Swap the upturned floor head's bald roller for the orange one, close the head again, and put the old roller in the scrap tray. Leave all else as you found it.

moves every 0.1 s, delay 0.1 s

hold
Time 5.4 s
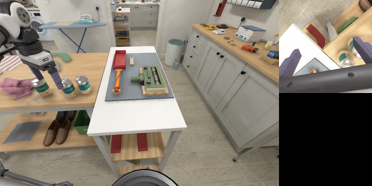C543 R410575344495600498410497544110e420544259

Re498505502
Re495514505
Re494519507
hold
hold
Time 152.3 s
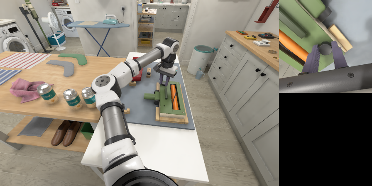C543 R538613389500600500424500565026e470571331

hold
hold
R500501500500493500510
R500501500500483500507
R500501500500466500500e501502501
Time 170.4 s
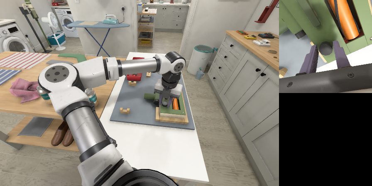C543 R533612348500600500595500469032e448551313

R500500500500441500500e501501501
R500500500500441500500e501499500
R500500500500441500500e500503501
R500500500500440500500e501499500
R500500500500446500468
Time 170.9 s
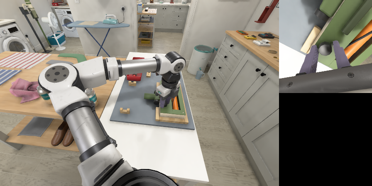C543 R533612348500600500569500572032e448551313

R500500500500473500500
R500500500500505500500
R500500500500533500500
R500500500500551500500
R500500500500558500500
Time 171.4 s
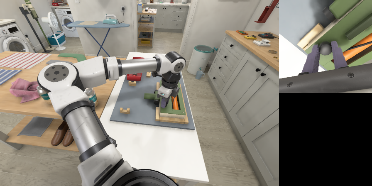C543 R533612347500600500567500574025e448550313

R500500500500559500500
R500500500500559500500e499519506
R500500500500559500500
R500500500500560500500
R500500500500560500500
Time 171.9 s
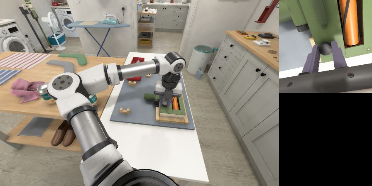C543 R533613347500600500596500473025e448560316

R500500500500559500500
R500500500500559500500
R500500500500560500500
R500500500500560500500e501503501
R500500500500559500500e500496499
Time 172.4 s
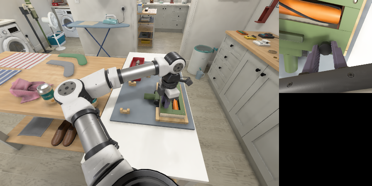C543 R533613347500600500517500401025e448567317

R500500500500559500500
R500500500500560501500
R500500500500560501500e500498500
R500500500500559500500e499493498
R500500500500559500500
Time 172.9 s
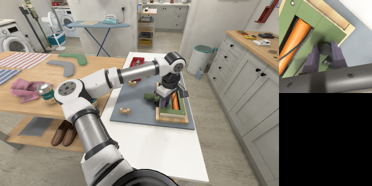C543 R533612347500600501419500442025e448567318

R500500500500560501500
R500500500500560500500e500495499
R500500500500559500500
R500500500500559501500
R500500500500560501500
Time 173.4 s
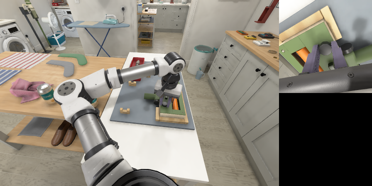C543 R533613348500600501412500548025e447567317

R500500500500556500500
R500500500500534500500
R500500500500512501500
hold
hold
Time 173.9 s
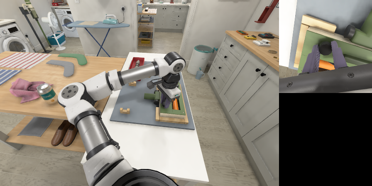C543 R533613347500600500459500591025e448571319

R500500500501492500510
R500500500501482500507
R500500500500465500500
R500500500500449500500
R500500500500442500500
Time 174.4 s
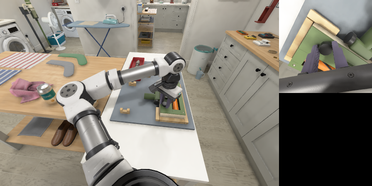C543 R533613347500600500427500569032e448570318

R500500500500441500500
R500500500500441500500
R500500500501440500500
R500500501501440500500
R500500500500441499500
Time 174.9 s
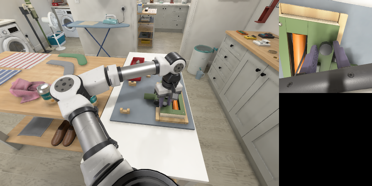C543 R533613347499600501407500464032e448562316

R500500500500441499500
R500500500500441500500
R500500500500440500500
R500499500500440500500
R500499500500441499500e501489496
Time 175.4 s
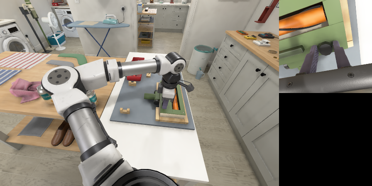C543 R533613348499600501492501400032e448553314

R500500500501441499500e501498499
R500501500500441500500e500498499
R500500500500441500500e500503501
R500499500500440500500
R501500500500440500500e499500500
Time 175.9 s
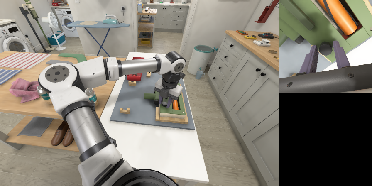C543 R533612347500600500586500449032e448551313

R500500500501441500500e499503501
R500500500501441500500e500500500
R500500500500441500500e500502501
R500500500500441500500
R500500500500440500500e500500500
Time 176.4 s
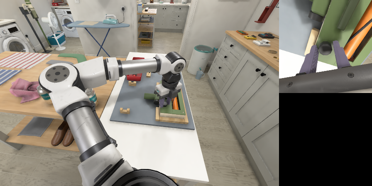C543 R533613348500600500584500555032e448551313

R500500500500445500468e499504501
R500500500500473500500
R500500500500505500500
R500500500500533500500
R500500500500551500500
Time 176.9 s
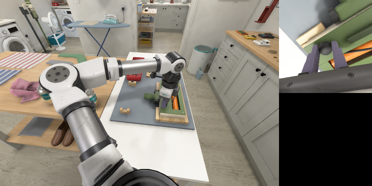C543 R533612348499600500551500586026e448551314

R500500500500558500500
R500500500500559500500
R500500500500560500500e499519505
R500500500500560500500
R500500500500559500500
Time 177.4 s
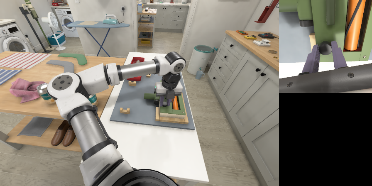C543 R533612347500600501600500494025e447560316

R500500500500559500500
R500500500500560501500
R500500500500560501500
R500500500500559501500e501506502
R500500500500559501500e501496500
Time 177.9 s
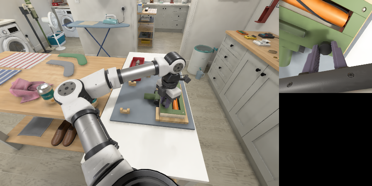C543 R533612347500600501538501408025e448567317

R501500500500559501500
R500500500500560500500
R500500500500560500500e500497499
R500500500500559500500e500491498
R500500500500559500500
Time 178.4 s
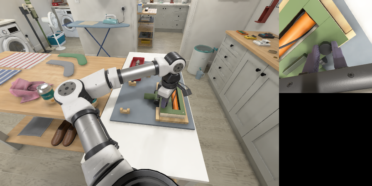C543 R533612347500600501434501425025e448567318

R500500500500560501500
R501500500500560501500e501495500
R501500500499559501500
R500500500499559501500
R500500500500560501500
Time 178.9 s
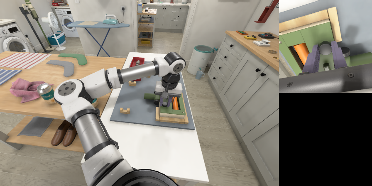C543 R533613348500600501404500527025e448567318

R500500500500560501500
R500500500500554500510
R500500500500527500507
R500500500500495500500
R500500500500467500500
